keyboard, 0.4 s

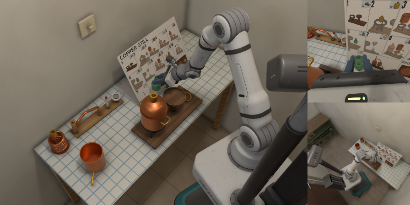R 13 1104 964, -72 64 27, 36 1 93, 25. Base. Camera 1258, 0 80 60, 100 0 0

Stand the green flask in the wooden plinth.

> d36 f6 w11 e9 x4
